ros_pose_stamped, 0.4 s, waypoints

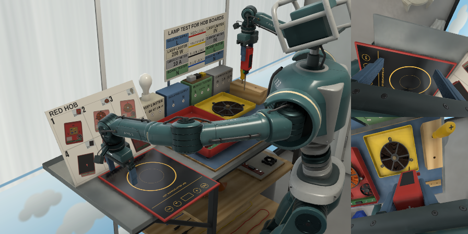R 390 -539 280, -1 0 -100, -32 -95 0, 42. L 558 339 122, -6 -17 -98, 94 -35 0, 110. Base. Camera -119 1390 986, 37 -81 -46, -91 -41 0
right_pose: {position: {x: 0.3905, y: -0.5393, z: 0.2802}, orientation: {x: 0.987, y: -0.160, z: -0.007, w: 0.000}}
right_gripper: {position: 0.0418}
left_pose: {position: {x: 0.5578, y: 0.3394, z: 0.1219}, orientation: {x: 0.817, y: 0.569, z: -0.073, w: 0.053}}
left_gripper: {position: 0.1100}
base: {forward: 0.0000, left: 0.0000, turn_left: 0.000}

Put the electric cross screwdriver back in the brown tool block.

right_pose: {position: {x: 0.3630, y: -0.6485, z: 0.2748}, orientation: {x: 0.986, y: -0.169, z: -0.004, w: 0.003}}
right_gripper: {position: 0.0322}
left_pose: {position: {x: 0.5577, y: 0.3396, z: 0.1218}, orientation: {x: 0.817, y: 0.569, z: -0.073, w: 0.053}}
base: {forward: 0.0001, left: 0.0000, turn_left: 0.000}
